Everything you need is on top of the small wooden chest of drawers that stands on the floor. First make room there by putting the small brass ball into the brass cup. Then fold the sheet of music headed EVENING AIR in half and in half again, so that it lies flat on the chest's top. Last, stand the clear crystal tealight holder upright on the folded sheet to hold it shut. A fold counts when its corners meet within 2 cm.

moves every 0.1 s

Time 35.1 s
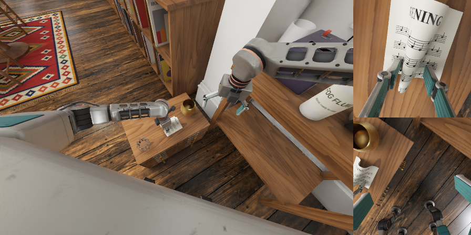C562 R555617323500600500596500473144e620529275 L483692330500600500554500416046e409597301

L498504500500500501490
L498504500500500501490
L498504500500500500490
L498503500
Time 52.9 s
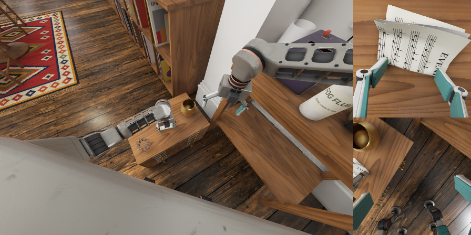C562 R555618323500600500596500473144e620529275 L485693330500600500594500533093e420615278

L499456500e492497505
L497443499e490496506
L487444489
L475454479
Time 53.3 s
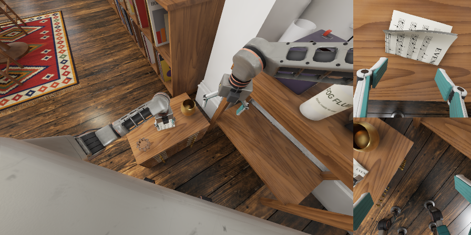C562 R554617323500600500596500473144e620529275 L484676329501600501594499533092e416614278

L476472480499500501500
L485487487
hold
hold
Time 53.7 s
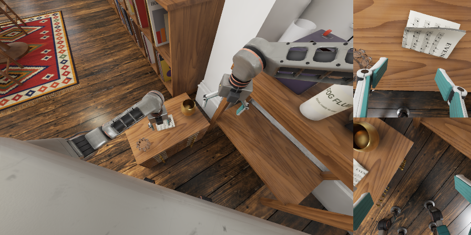C562 R554617323500600500596500473144e620529275 L478668324500600501594500533092e410614275

L500500500
L500500500500500500500
hold
L496501497500500500533
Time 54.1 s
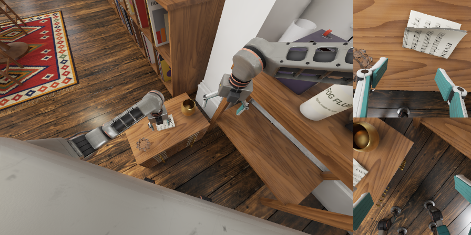C562 R555617323500600500596500473144e620529275 L478668324500600500594500533092e410614275

L487500489
L477500480
L467499472
L462499468
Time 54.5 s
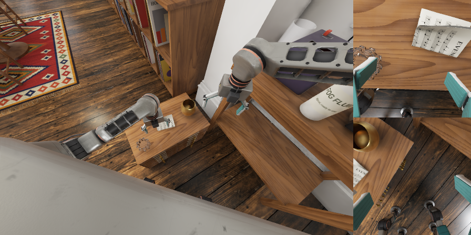C562 R555617323500600500596500473144e620529275 L473668320500600500594500533125e402614271

L460499467
L459500467
L460503466
L462509468
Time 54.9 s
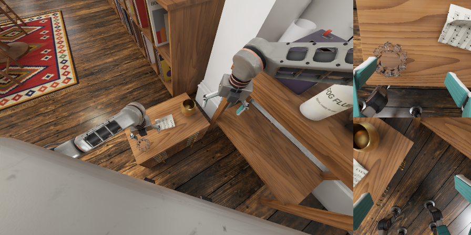C562 R554617323500600500596500473144e620529275 L459668309500600501594499533125e387611261

L469522473
L477534481
L487545490
L495546496
